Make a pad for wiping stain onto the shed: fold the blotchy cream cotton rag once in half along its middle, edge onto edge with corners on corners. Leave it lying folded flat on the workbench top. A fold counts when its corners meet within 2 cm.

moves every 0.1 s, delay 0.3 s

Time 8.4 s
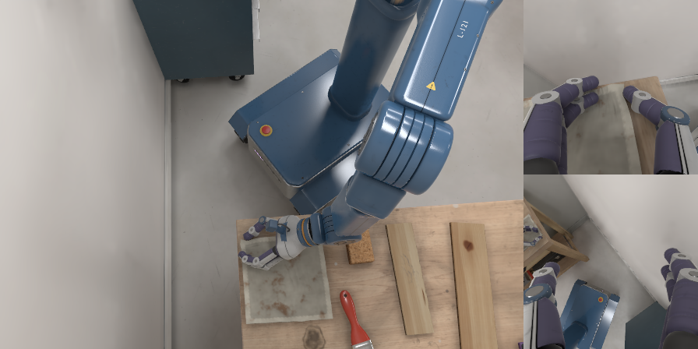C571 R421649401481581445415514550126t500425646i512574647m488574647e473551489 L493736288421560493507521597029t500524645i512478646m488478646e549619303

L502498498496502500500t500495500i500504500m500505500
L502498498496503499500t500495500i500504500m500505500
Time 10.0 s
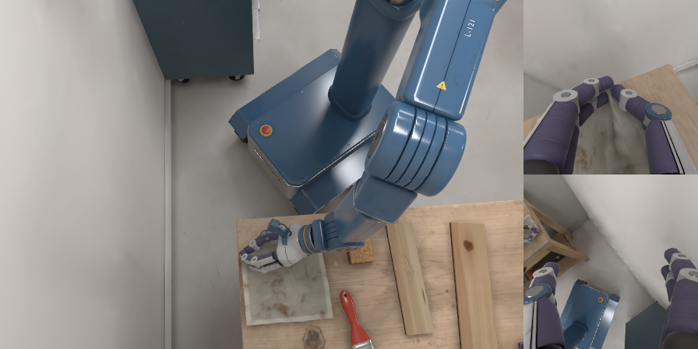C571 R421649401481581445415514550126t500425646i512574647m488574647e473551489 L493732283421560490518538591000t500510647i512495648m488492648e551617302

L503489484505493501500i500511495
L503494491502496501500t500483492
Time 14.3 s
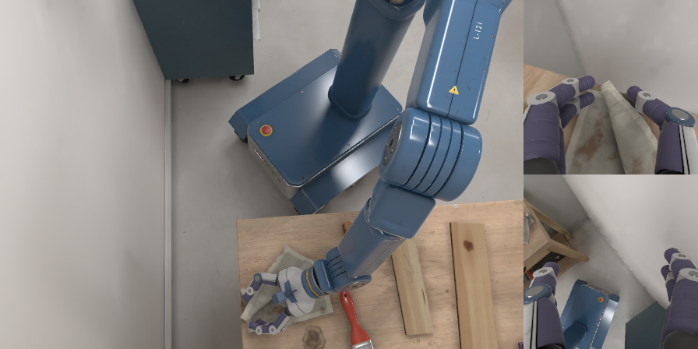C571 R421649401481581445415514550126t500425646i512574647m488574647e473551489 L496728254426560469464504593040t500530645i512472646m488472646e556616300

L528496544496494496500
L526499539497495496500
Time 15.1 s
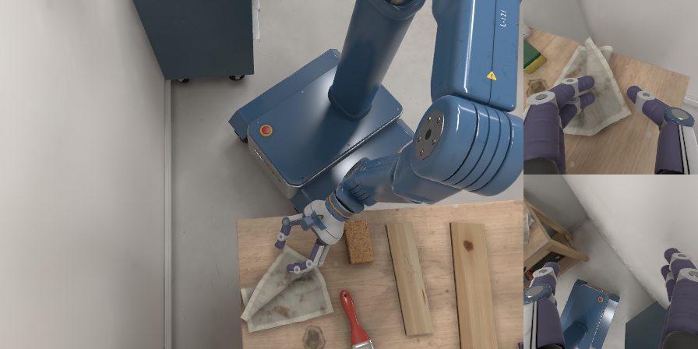C571 R421649401481581445415514550126t500425646i512574647m488574647e473551489 L515724282440563451451519585040t500529646i512472647m488472646e562608299

hold
L502507500500499500500
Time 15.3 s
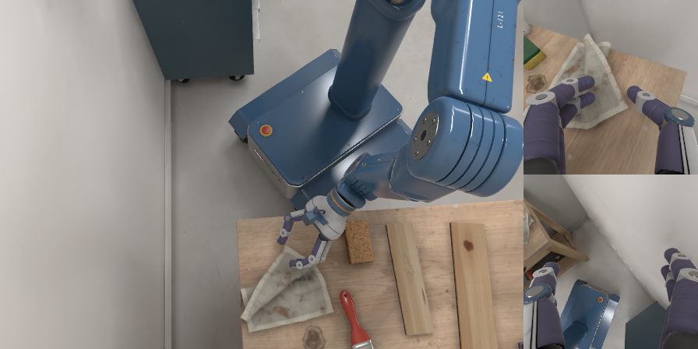C571 R421649401481581445415514550126t500425646i512574647m488574647e473551489 L515724284440563451450519585040t500529646i512472647m488472646e562608299

L501516500500498500500
L500518501500498500500
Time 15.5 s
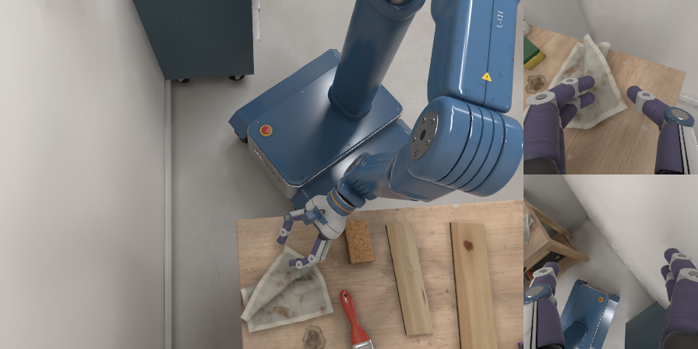C571 R421649401481581445415514550126t500425646i512574647m488574647e473551489 L515724284440563451450519585040t500529646i512472647m488472646e562608299

L500517501500498500500
L502514500
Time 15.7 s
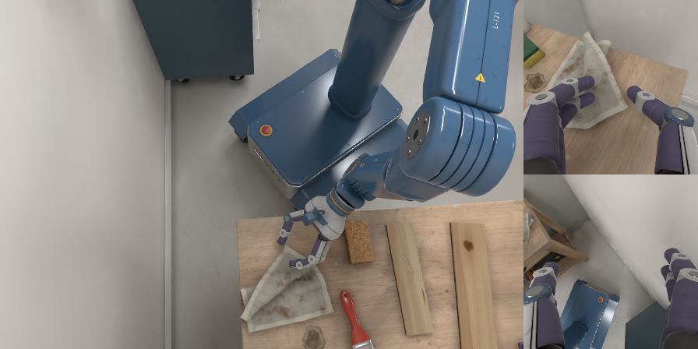C571 R422649401481581445415514550126t500425646i512574647m488574647e473551489 L516727284441563450449519584040t500529646i512472647m488472646e560609299

L502510501
L503507501
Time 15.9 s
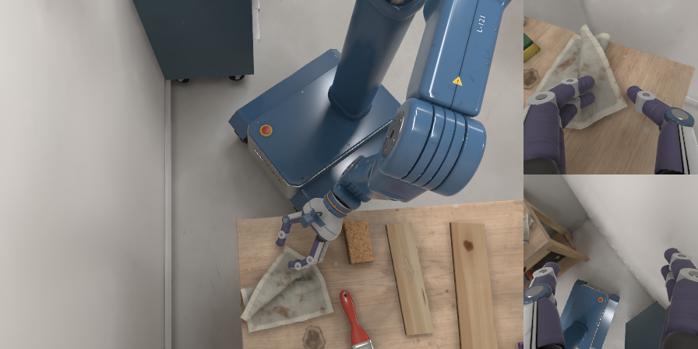C571 R421649401481581445415514550126t500425646i512574647m488574647e473551489 L515731284441563449448519583040t500529646i512472647m488472646e555613301

L502504500
hold
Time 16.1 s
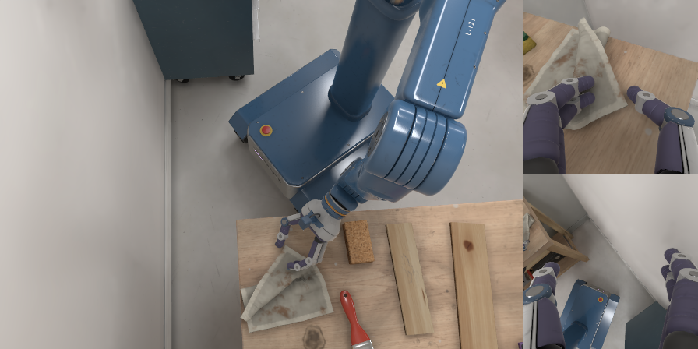C571 R421649401481581445415514550126t500425646i512574647m488574647e473551489 L515734284442563449448519583040t500529646i512472647m488472646e551616302

hold
hold
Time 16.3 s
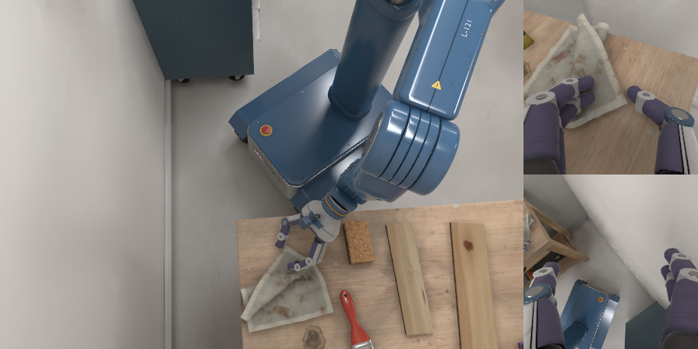C571 R422649401481581445415514550126t500425646i512574647m488574647e473551489 L515735284442563449447519583040t500529646i512472647m488472646e550618303

hold
hold
L503500501
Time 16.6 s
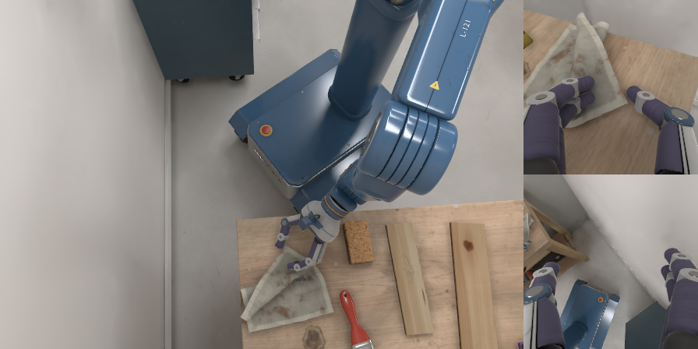C571 R421649401481581445415514550126t500425646i512574647m488574647e473551489 L515735284442563449448519583040t500529645i512472647m488472646e550619303

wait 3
L503500499499501499500t500495500i500505500m500504500
L504500499499501498500
L504500498498502498500t500495500i500505500m500504500
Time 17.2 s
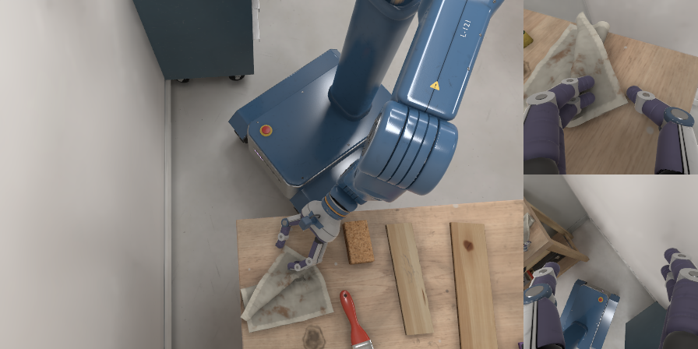C571 R421649401481581445415514550126t500425646i512574647m488574647e473551489 L515736284442563449447519583040t500529645i512472647m488472646e550619303

L504499498498502498500t500495500i500505500m500504500
L504499498498502498500t500495500i500505500m500504500
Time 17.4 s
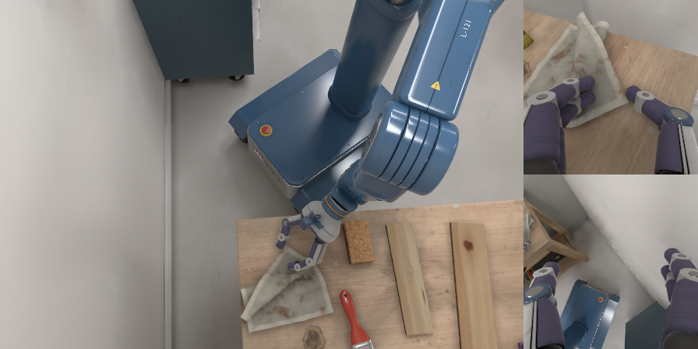C571 R421649401481581445415514550126t500425646i512574647m488574647e473551489 L515736283442563449448520583036t500527646i512474647m488474646e550619303

L503499498498503498500t500495500i500505500m500504500
L503499499497503498500t500495500i500505500m500504500
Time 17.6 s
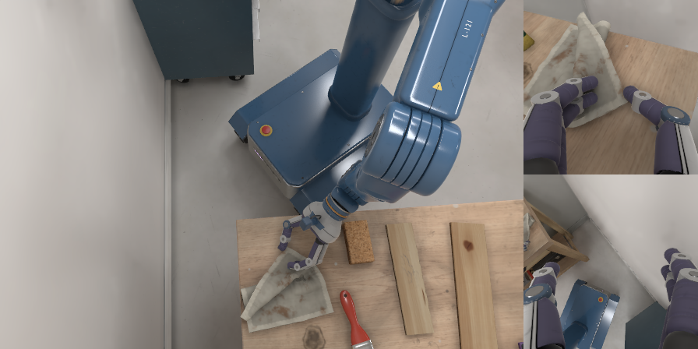C571 R421649401481581445415514550126t500425646i512574647m488574647e473551489 L516736283442563449450521584030t500524645i512477647m488476646e551619302

L504499499497503497500t500495500i500505500m500504500
L504499499497503497500t500495500i500505500m500504500
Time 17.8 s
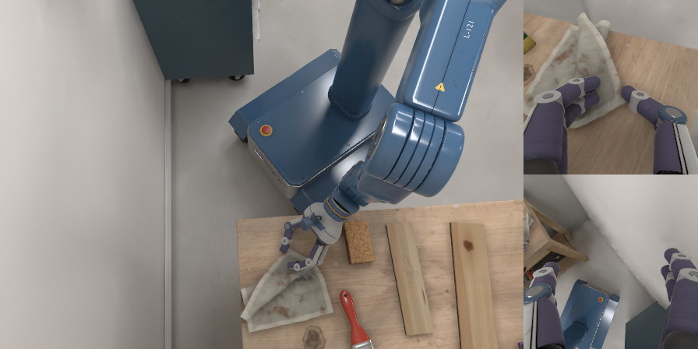C571 R421649401481581445415514550126t500425646i512574647m488574647e473551489 L516736282442563449451523584024t500521645i512480647m488479646e551618302

L503499498496504497500t500495500i500505500m500504500
L503499498496505497500t500495500i500505500m500504500
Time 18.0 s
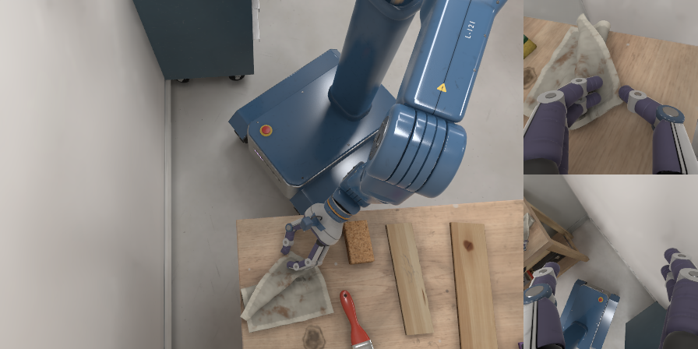C571 R421649401481581445415514550126t500425646i512574647m488574647e473551489 L517736282442563449454526585019t500518645i512483647m488481646e552618302

L503499499496505496500t500495500i500505500m500504500
L503499499495505495500t500495500i500505500m500504500
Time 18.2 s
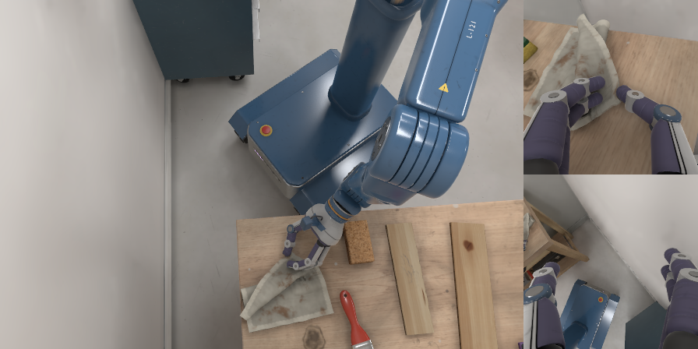C571 R421649401481581445415514550126t500425646i512574647m488574647e473551489 L517736282442563449456529585013t500515646i512486647m488483646e553618302

L504499499494506495500t500495500i500505500m500505500
L504498499495505496500t500495500i500505500m500505500
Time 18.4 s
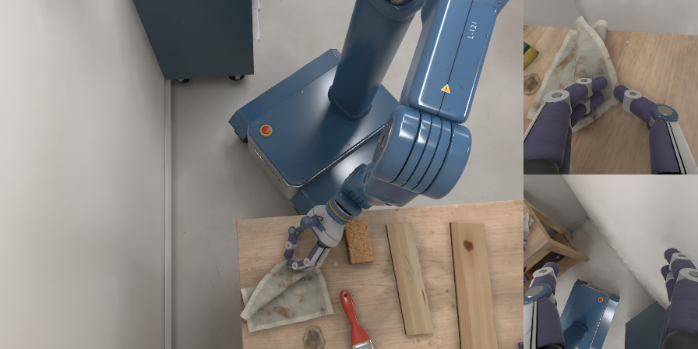C571 R421649401481581445415514550126t500425646i512574647m488574647e473551489 L517736281442563449460533586008t500512646i512489647m488485646e553618301

L503498499t500495500i500505500m500505500
L503497499500501500500t500495500i500505500m500505500
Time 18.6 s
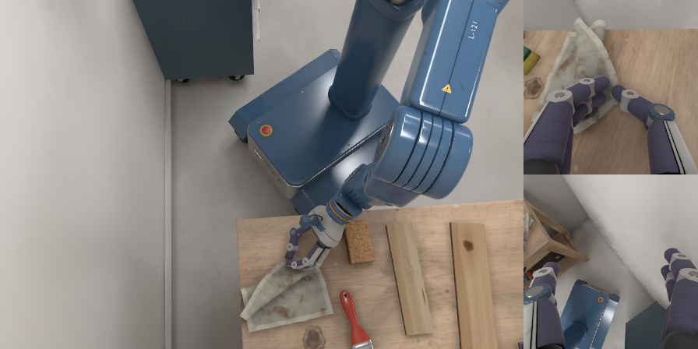C571 R421649401481581445415514550126t500425646i512574647m488574647e473551489 L518736281442563449465538586002t500509646i512491647m488488646e554618301

L503495498501501501500t500496500i500505500m500505500
L504489497503500503500i500505499m500505500
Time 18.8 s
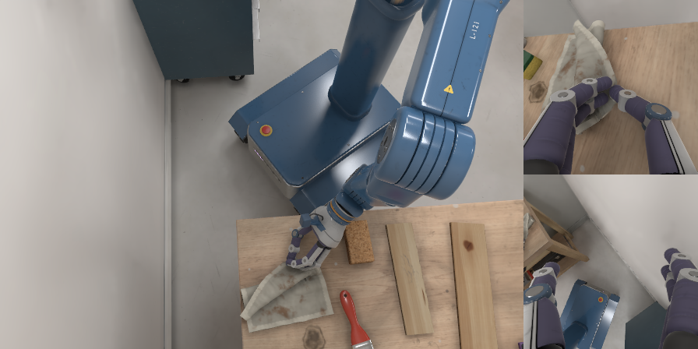C571 R421649401481581445415514550126t500425646i512574647m488574647e473551489 L518735281442563449469541586000t500506646i512494647m488490647e554618301

L506483494505500504500m500506500
L511479488506501505500m500502499
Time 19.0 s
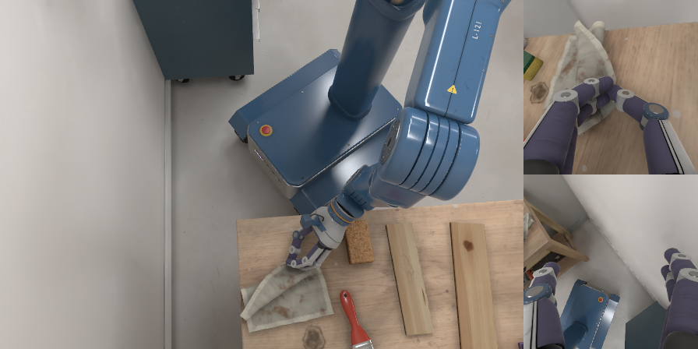C571 R421649401481581445415514550126t500425646i512574647m488574647e473551489 L518735280441563449469541586000t500505646i512495648m488493647e555618301

L515478483507501506500t500491496i500508497m500505497
L515482484506501505500t500486494i500512495m500508496
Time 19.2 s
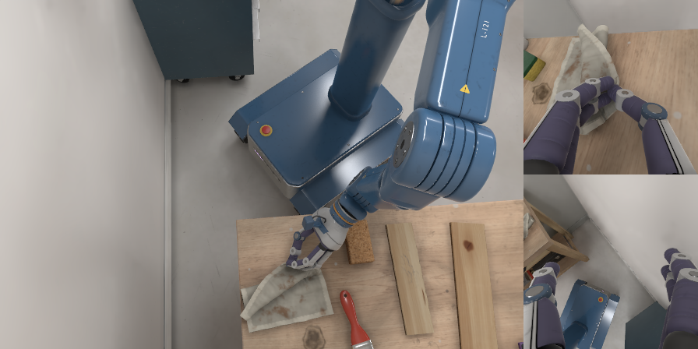C571 R421649401481581445415514550126t500425646i512574647m488574647e473551489 L518732279440563451468537587000t500504647i512496648m488495647e559616299

L513488487505501503500t500484492i500514494m500510495
L509493492t500502499i500499499m500501500
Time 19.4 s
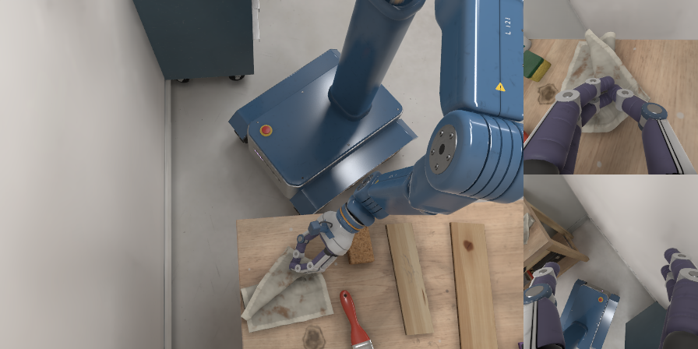C571 R421649401481581445415514550126t500425646i512574647m488574647e473551489 L521727275436563455467530589000t500504647i512497648m488496647e576610296

Lm500499500
Lm500499500
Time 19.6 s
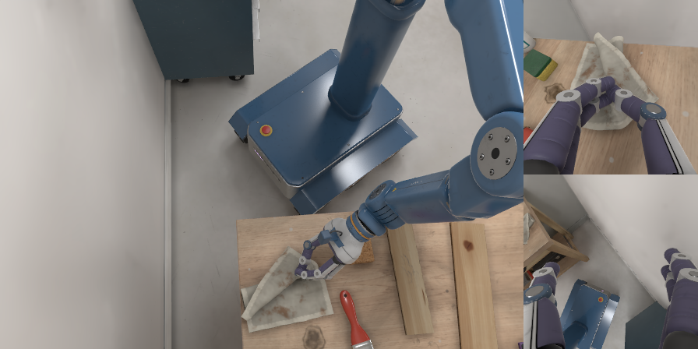C571 R422649401481581445415514550126t500425646i512574647m488574647e473551489 L523725273435563458467527591000t500502646i512497648m488496647e581609296

Lm500501500
L503498501500500501500t500499499i500501499
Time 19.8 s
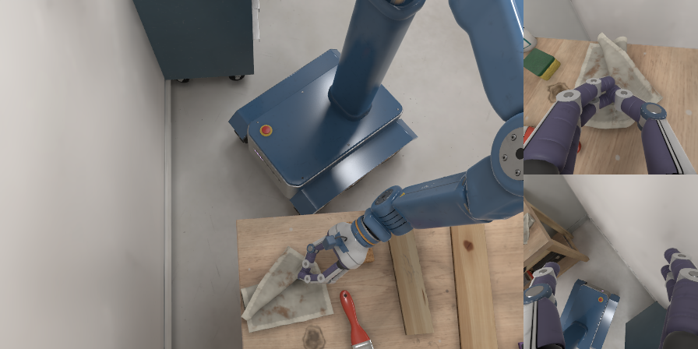C571 R422649401481581445415514550126t500425646i512574647m488574647e473551489 L524724272434563459467525591000t500504646i512496648m488496647e587609296

Lt500498499m500502499
Lm500501499
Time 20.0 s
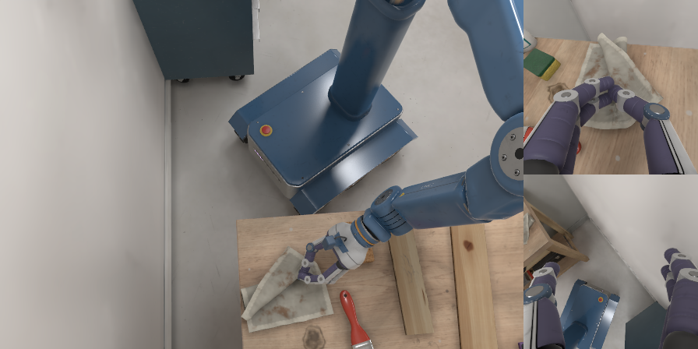C571 R421649401481581445415514550126t500425646i512574647m488574647e473551489 L523724272434563459467525591000t500505646i512496647m488495647e588609296

Lm500501499
Li500502499
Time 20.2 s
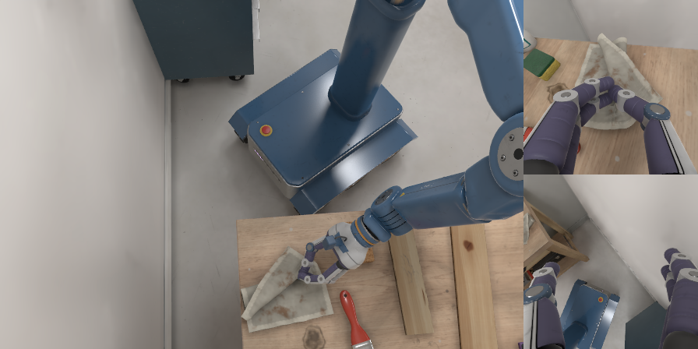C571 R421649401481581445415514550126t500425646i512574647m488574647e473551489 L523724272434563459467525591000t500505645i512496647m488496647e587609296

Lt500498499
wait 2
Lm500502499
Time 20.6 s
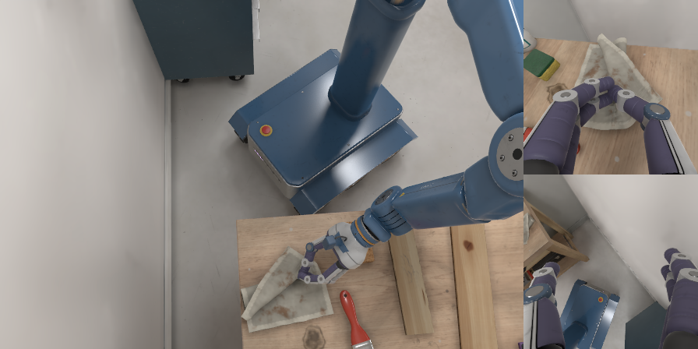C571 R421649401481581445415514550126t500425646i512574647m488574647e473551489 L523724272434562459467525591000t500505645i512496646m488496646e587609296

hold
Lt500498499
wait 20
L500499506500498500500m500501500
L495502513501496500500t500504500i500495500m500495500
L489506519502494501500t500516501i500484501m500484501
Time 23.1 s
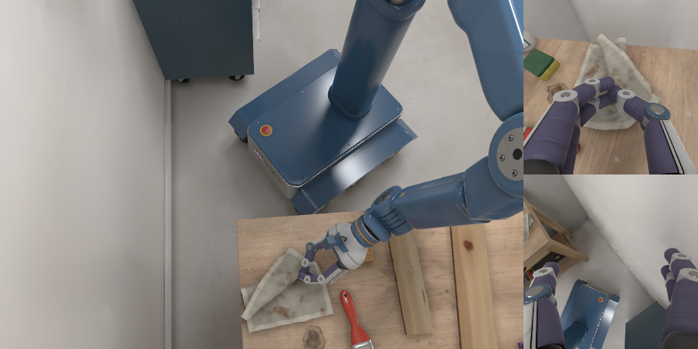C571 R421649401481581445415514550126t500425646i512574647m488574647e473551489 L523724272434562459467525591000t500505645i512496646m488496646e587609296

L487510522503492501500t500520500i500483500m500483500
L489513520502493501500t500520500i500480500m500481500
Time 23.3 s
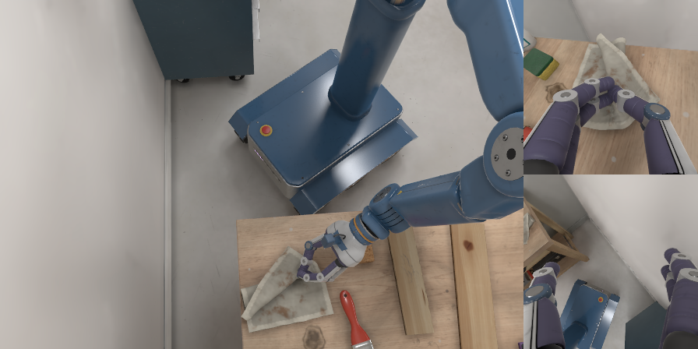C571 R422649401481581445415514550126t500425646i512574647m488574647e473551489 L523725273434562458465524590000t500505645i512496646m488496646e585609296

L493514515501495501500t500512500i500487500m500487500
L497513508
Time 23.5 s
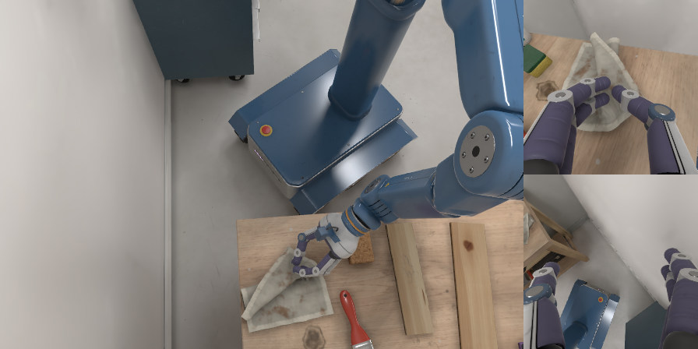C571 R422649401480581445415514550126t500425646i512574647m488574647e473551489 L520726278436563456460522589008t500514646i512488647m488488647e576610296

L501511503501499500500
L502510501
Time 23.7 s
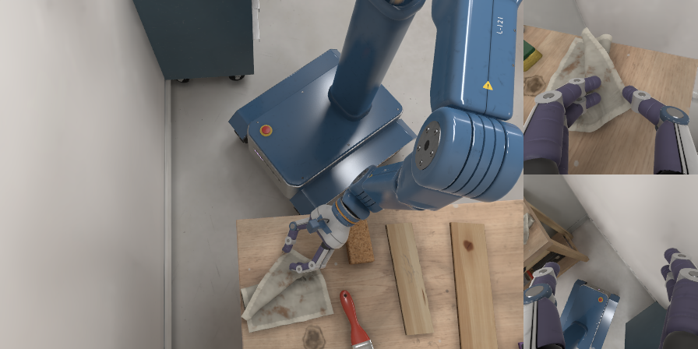C571 R421649401481581445415514550126t500425646i512574647m488574647e473550489 L516731282438563453455521587035t500527645i512475647m488475646e560614299

L502508501
L502505501
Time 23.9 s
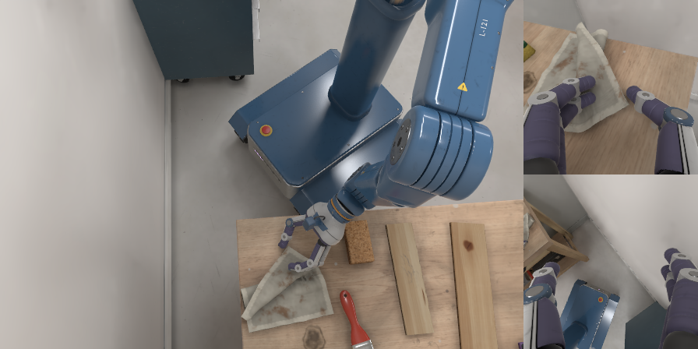C571 R421649401481581445415514550126t500425646i512574647m488574647e473550489 L516733283438563453455520587039t500529646i512473647m488473646e558615300

L502502500
hold
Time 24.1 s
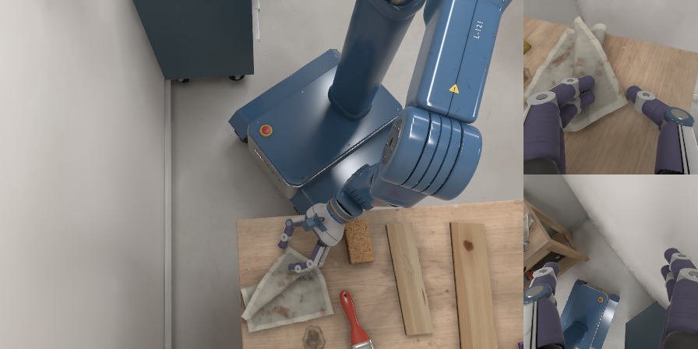C571 R422649401481581445415514550126t500425646i512574647m488574647e473551489 L516735283438563453454520587040t500529646i512472647m488472647e555617300

hold
L503502499498501498500t500496500i500505500m500505500
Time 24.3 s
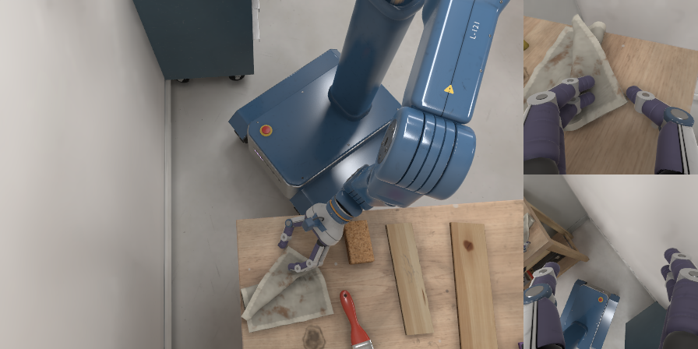C571 R421649401481581445415514550126t500425646i512574647m488574647e473550489 L516736283438563453454520587039t500528645i512472647m488472647e555618301

L504501498497502497500
L505502497497502497500i500505500m500505500
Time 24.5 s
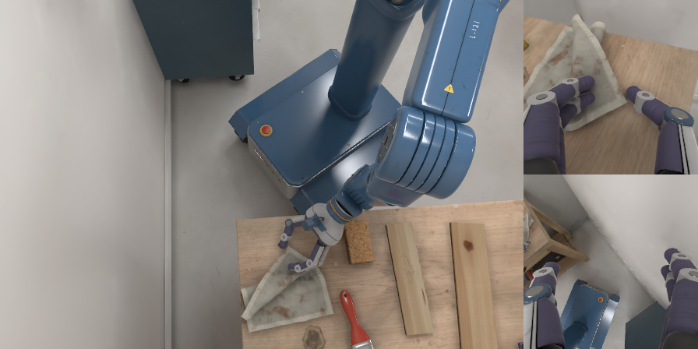C571 R422649401481581445415514550126t500425646i512574647m488574647e473551489 L516736283438563453454519587039t500528645i512472647m488472647e554619301

L505501497498502498500t500496500i500505500m500505500
L505501497498502497500t500496500i500505500m500505500
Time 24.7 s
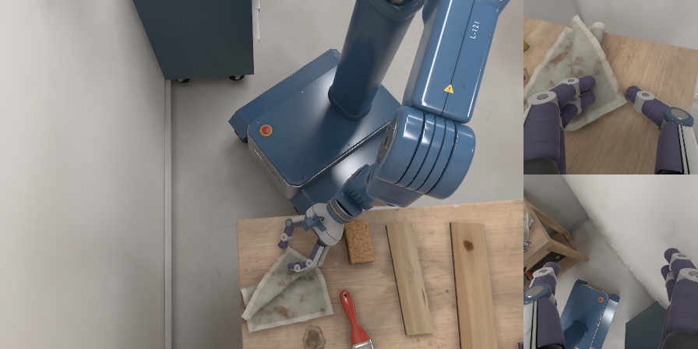C571 R422649401481581445415514550126t500425646i512574647m488574647e473551489 L516735283438563453455521587036t500527645i512474647m488474647e554619301

L505501497497503497500t500496500i500505500m500505500
L505501497497503497500t500496500i500505500m500505500
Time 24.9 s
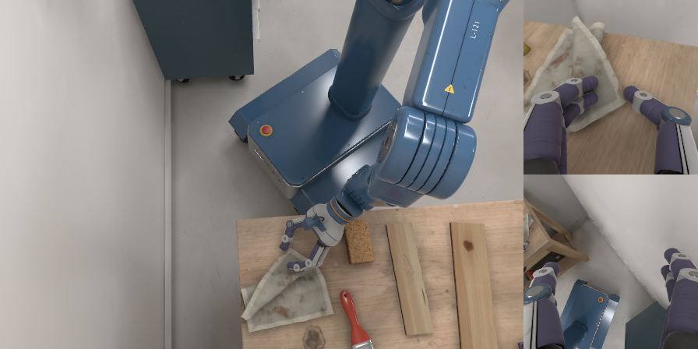C571 R421649401481581445415514550126t500425646i512574647m488574647e473551489 L516735283438563453457523587031t500525645i512477647m488477646e555619301

L504501497497503497500t500496500i500505500m500505500
L504501497496503497500t500496501i500505500m500505500
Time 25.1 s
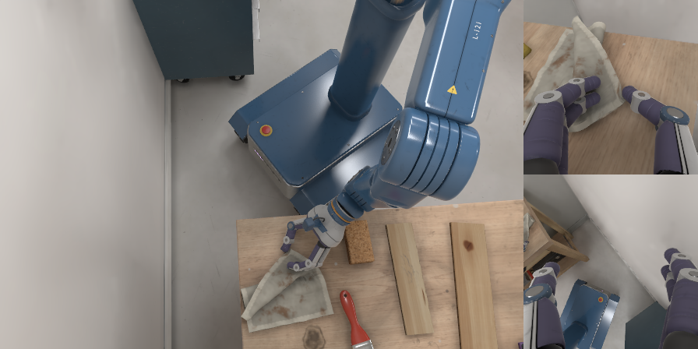C571 R421649401481581445415514550126t500425646i512574647m488574647e473551489 L517736282438563453459525588025t500522645i512480647m488480647e556618300

L505500498496504496500t500497501i500505500m500505500
L505500498496505496500t500496501i500505500m500505500
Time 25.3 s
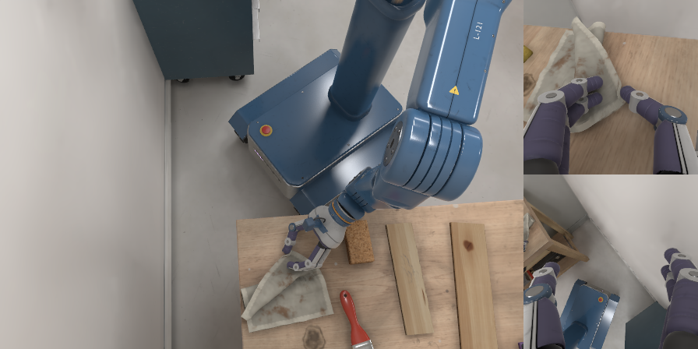C571 R421649401481581445415514550126t500425646i512574647m488574647e473551489 L517736282438563453462528588018t500519645i512484647m488483647e556618300

L504500498495505496500t500495500i500505500m500505500
L504500498494505495500t500495500i500506500m500505500
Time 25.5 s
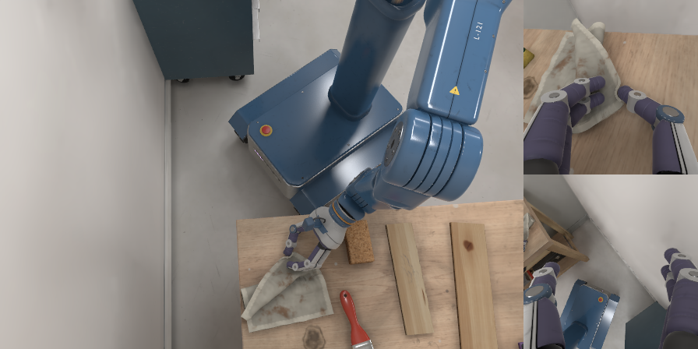C571 R421649401481581445415514550126t500425646i512574647m488574647e473551489 L517736281438563453464531588014t500517645i512486647m488486647e557619300

L504500498494505495500t500495500i500506500m500505500
L504499498497503497500t500495500i500506500m500505500
